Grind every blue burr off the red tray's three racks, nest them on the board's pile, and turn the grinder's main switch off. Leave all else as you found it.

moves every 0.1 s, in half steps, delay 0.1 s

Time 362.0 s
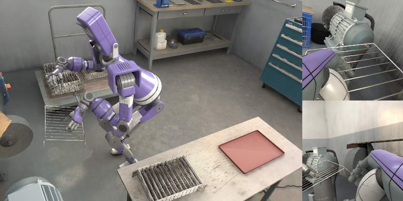C538 R365751595542561433449454427036t515521624i521572626m504572625r488573622e421751675 L398765511427564475468501595051t515486623i521414624m504425624r487424620e487771529

hold
hold
hold
hold
hold
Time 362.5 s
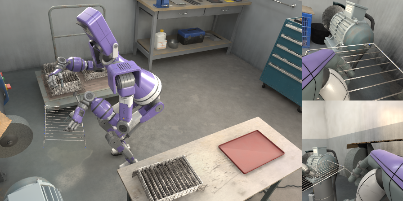C538 R365751595542561433449454427036t515521624i521572626m504572625r488573622e421751675 L398765511427564475468501595051t515486623i521414624m504425624r487424620e487771529

hold
hold
hold
hold
hold
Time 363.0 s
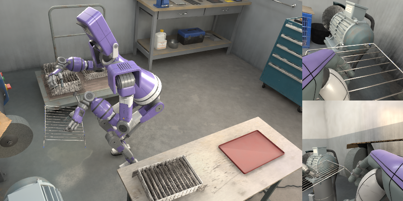C538 R365751595542561433449454427036t515521624i521572626m504572625r488573622e421751675 L398765511427564475468501595051t515486623i521414624m504425624r487424620e487771529

hold
hold
hold
hold
hold
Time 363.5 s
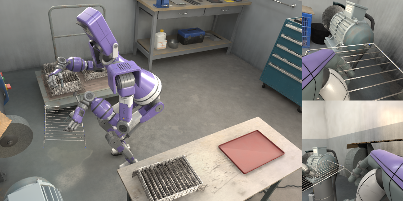C538 R365751595542561433449454427036t515521624i521572626m504572625r488573622e421751675 L398765511427564475468501595051t515486623i521414624m504425624r487424620e487771529

hold
hold
hold
hold
hold
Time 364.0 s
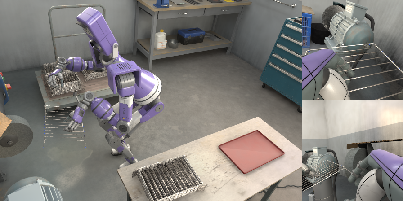C538 R365751595542561433449454427036t515521624i521572626m504572625r488573622e421751675 L398765511427564475468501595051t515486623i521414624m504425624r487424620e487771529

hold
L500502500
L501514502507500504500
L499530502516500506500
L497550503525500510500
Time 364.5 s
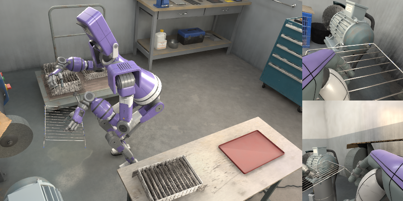C538 R365751595542561433449454427036t515521624i521572626m504572625r488573622e421751675 L397766511427564475468500595051t515486623i521414624m504425624r487424620e488771529

L497564505533498514500e537498506
L497574505538498517500e542496503
L497576505540498516500e542494501
L497578505540498516500e540492502
L498580507540498516500e539492500
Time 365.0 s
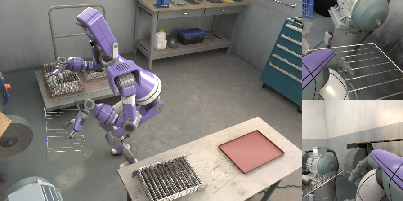C538 R365751595542561433449454427036t515521624i521572626m504572625r488573622e421751675 L396782513420559493469468590051t515486623i521414624m504425624r487424620e497771531

L498580507540500516500e534492497
L495580505540500516500e529492494
L495578505540500516500e523494500
L495582505540500516500e516496514
L494584500540498516500e508498512
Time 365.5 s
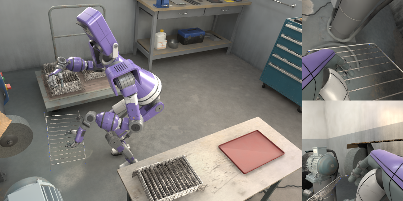C538 R365751595542561433449454427036t515521624i521572626m504572625r488573622e421751675 L395803516412545511475435572051t516486623i521414624m504425624r487424620e505769530

L486582487538498517500e492502502
L476568457528500513500e473504468
L464554429519500507500e458502439
L460534414
L461520417502500499500
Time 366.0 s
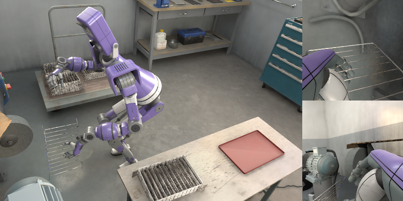C538 R365751595542561433449454427036t515521624i521572626m504572625r488573622e421751675 L391820511407530520484415550051t516486623i521414624m504425624r487424620e501769526

L463506433
L466498453
L471494471
L478492481
L487492491
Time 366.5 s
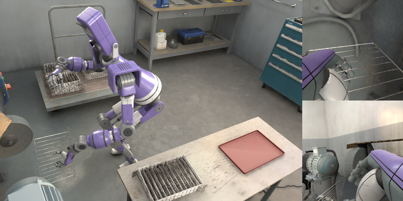C538 R365751595542561433449454427036t515521624i521572626m504572625r488573622e421751675 L381823493407529521484414548051t515486623i521414624m504425624r487424620e491768515

hold
hold
hold
L498500499
L497500497501500502500
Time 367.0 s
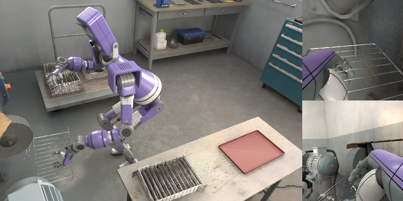C538 R365751595542561433449454427036t515521624i521572626m504572625r488573622e421751675 L379823492407529521484414549051t513486623i521414624m504424624r488422620e489768514

L501500504499502502500
L504498514499502502500t507465492m500503500r500505500
L498486530499502502500e508504512
L486472539497502505500e503506520
L474456542497502505500e496508524
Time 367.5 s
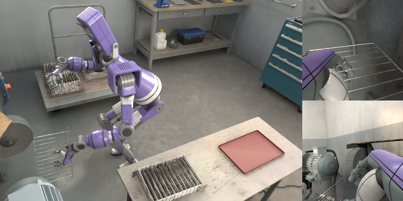C538 R365751595542561433449454427036t515521624i521572626m504572625r488573622e421751675 L379821495406527522487415551051t516486623i521414624m504425624r487424620e490768515

L469450538495504505500r500502500e489506522
L471452524e489504511
L480464512499502502500e490502503
L488480503t503465492r500504500e494500500
L494492500501500502500
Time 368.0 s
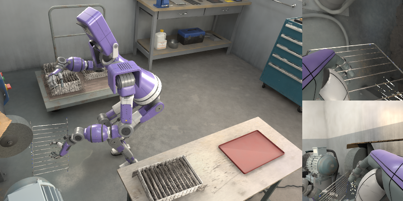C538 R365751595542561433449454427036t515521624i521572626m504572625r488573622e421751675 L373811503406525524491416554051t515486623i521414624m504425625r488423620e488769519

hold
hold
hold
hold
hold
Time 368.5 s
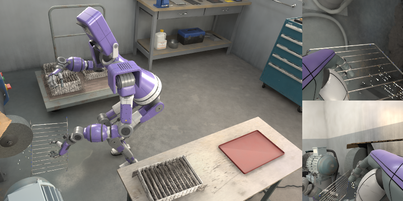C538 R365751595542561433449454427036t515521624i521572626m504572625r488573622e421751675 L372810503406524524492416554051t514486623i521414624m504425625r488423620e488769519

hold
hold
Lt506465492
hold
hold
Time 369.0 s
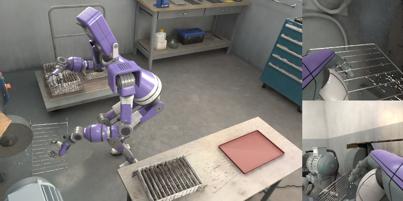C538 R365751595542561433449454427036t515521624i521572626m504572625r488573622e421751675 L372810503406524524492416554051t514486623i521414624m504425625r488423620e488769519

hold
hold
L500496500
hold
L498494501
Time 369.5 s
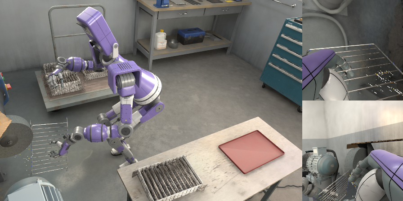C538 R365751595542561433449454427036t515521624i521572626m504572625r488573622e421751675 L372810503406524524492416554051t514486623i521414624m504425625r488423620e488769519

L497490503
L498486507
L498484509t507465492
L496484509
L496484509
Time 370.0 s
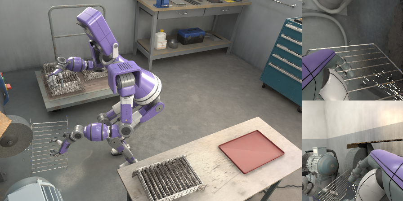C538 R365751595542561433449454427036t515521624i521572626m504572625r488573622e421751675 L372808504406524524492416554051t515486623i521414624m504425625r488423620e488770520

L498482507
L498480507i500527497r500504500
L496480509
L496480509
L496480509
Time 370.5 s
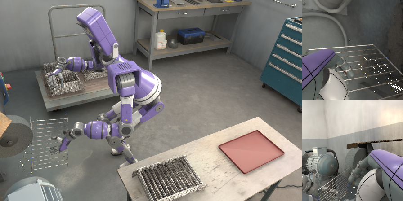C538 R365751595542561433449454427036t515521624i521572626m504572625r488573622e421751675 L372804507406525524492416554052t516486623i520414624m504425625r488423620e488770522

L498482507i500529497
L496482509
L496482509
L496482509t505465492i500527497
L496480507
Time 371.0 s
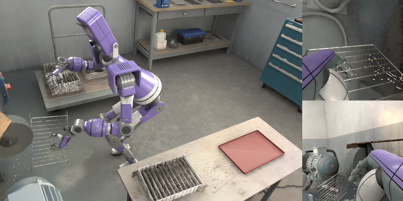C538 R365751595542561433449454427036t515521624i521572626m504572625r488573622e421751675 L372800510406525524492416554052t516486623i521413624m504425625r488423620e488770523

L496480507
L496480509t504465492i500529497
L496480509
L498482509
L498482509
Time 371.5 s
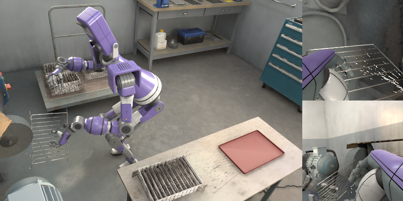C538 R365751595542561433449454427036t515521624i521572626m504572625r488573622e421751675 L371796512406524524492416554052t516486623i521413624m504425625r488423620e488771525

L496482509
L496482509i500528497
L496482509
L498482509
L496482509
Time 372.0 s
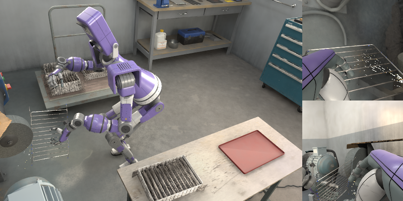C538 R365751595542561433449454427036t515521624i521572626m504572625r488573622e421751675 L371792515406525524492416554052t516486623i521413624m504425625r488423620e487771527

L496482509i500529496m500503499
L498482509
L498482509t503465492i500528497
L498482509i500526498r500502500
L496482509
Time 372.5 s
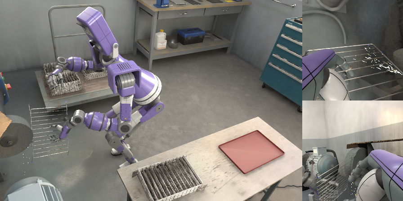C538 R365751595542561433449454427036t515521624i521572626m504572625r488573622e421751675 L371788517406524524492416553051t517486623i521414624m504425624r488424620e486771529

L496482509t502465492i499529497
L496482509
L498484509
L498484509
L498484509
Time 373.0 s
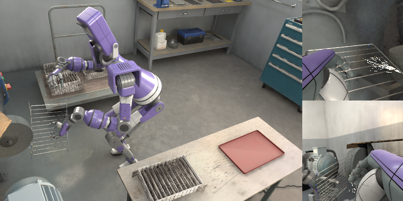C538 R365751595542561433449454427036t515521624i521572626m504572625r488573622e421751675 L371784520406524524492416553051t516485623i520413624m504425624r488423620e485772530

L496482509
L497482511
L497482511
L498484509t501466492i501529497r500503500
L498484507
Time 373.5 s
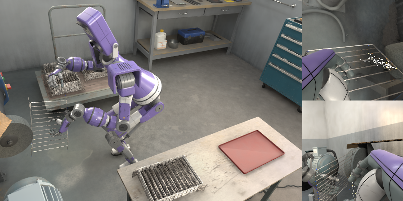C538 R365751595542561433449454427036t515521624i521572626m504572625r488573622e421751675 L370780523406524524492416553051t516485623i520413624m503425624r488423620e483772532

L498484509
L499484511
L496482509
L496484509
L498484509
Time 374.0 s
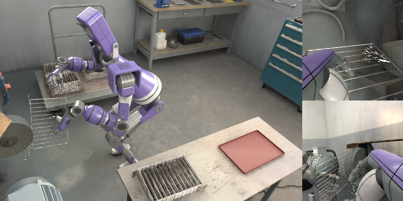C538 R365751595542561433449454427036t515521624i521572626m504572625r488573622e421751675 L370776525406524524492416553051t516485623i521413624m503425624r488423620e481772534

L498482509
L498482509
L497484511
L496484509
L498482509
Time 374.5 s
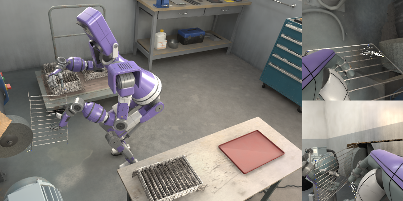C538 R365751595542561433449454427036t515521624i521572626m504572625r488573622e421751675 L369772527406524524492416553051t516485623i521413624m503425624r488423620e479772536

L498482509
L499482511t500466492i500528497m501502500
L497484511
L498484509i500530497
L498484509
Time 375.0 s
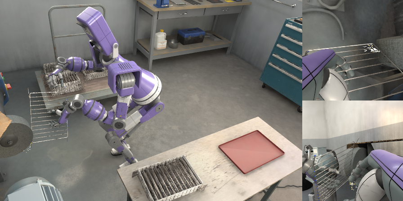C538 R365751595542561433449454427036t515521624i521572626m504572625r488573622e421751675 L369768530406524524492416553051t515485623i521413624m504424624r488423620e476772537

L498488507
Li500528497
L500498500
hold
Li500530496
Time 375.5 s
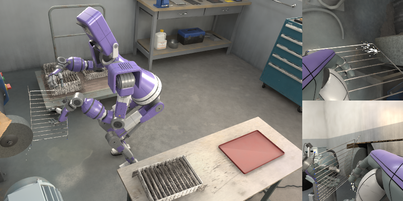C538 R365751595542561433449454427036t515521624i521572626m504572625r488573622e421751675 L369766531406524524492416553051t515485623i521413624m504424624r488423620e475772538

hold
Li500528497
Li500526498
hold
Li500528497
